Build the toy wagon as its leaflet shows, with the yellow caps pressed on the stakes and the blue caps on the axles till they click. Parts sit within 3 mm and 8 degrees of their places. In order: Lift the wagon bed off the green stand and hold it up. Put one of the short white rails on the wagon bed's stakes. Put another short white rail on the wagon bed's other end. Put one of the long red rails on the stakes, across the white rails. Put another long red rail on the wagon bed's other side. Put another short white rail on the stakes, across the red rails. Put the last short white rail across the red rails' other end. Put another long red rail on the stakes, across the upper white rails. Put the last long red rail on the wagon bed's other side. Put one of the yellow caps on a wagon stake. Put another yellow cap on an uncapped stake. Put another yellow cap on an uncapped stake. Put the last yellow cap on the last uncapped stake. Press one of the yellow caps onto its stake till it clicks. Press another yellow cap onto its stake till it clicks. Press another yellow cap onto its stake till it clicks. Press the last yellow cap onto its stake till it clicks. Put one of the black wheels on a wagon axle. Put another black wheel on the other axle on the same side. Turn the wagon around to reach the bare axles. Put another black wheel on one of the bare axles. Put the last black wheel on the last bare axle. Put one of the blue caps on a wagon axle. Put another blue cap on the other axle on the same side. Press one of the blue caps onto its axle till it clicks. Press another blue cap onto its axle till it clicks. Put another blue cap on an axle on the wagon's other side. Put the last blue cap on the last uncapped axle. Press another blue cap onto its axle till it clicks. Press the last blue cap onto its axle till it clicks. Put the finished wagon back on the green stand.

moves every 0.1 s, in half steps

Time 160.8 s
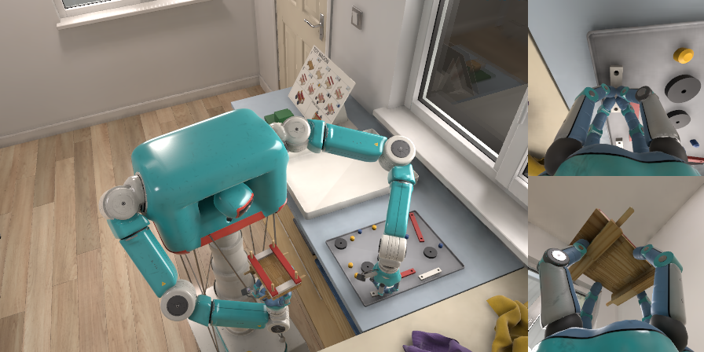C543 R492726398500400500548499412093t500447623i539500623m500553623r459500624e423755402 L575795427500600500413500550006t500510623i509500623m500490623r491500623e588708491

Ri451505469r550505470 L486500493r499500501
Ri451505469r550505470
Ri451505469r550505470 L498500501i502500501r499500500
Ri451505469r550505470
Ri451505469r550505470
Ri451505469r550505470 L498498501t500504500i505500500m500498500r497500500
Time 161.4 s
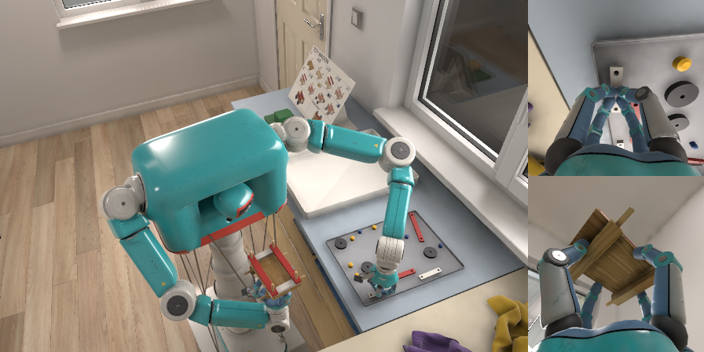C543 R492726398500400500548499412093t500447623i539500623m500553623r459500624e423755402 L573795426500600500413500550006t500510623i509500623m500490623r490500623e588708490

Ri451505469r550505470 L496486501t500513500i515500500m500489500r489500500
Ri451505469r550505470 L491470501t500520500i522500499m500485500r485500500
Ri451505469r550505470 L482464498t500513500i514500500
Ri451505469r550505470 L475472495t500505500i506500500
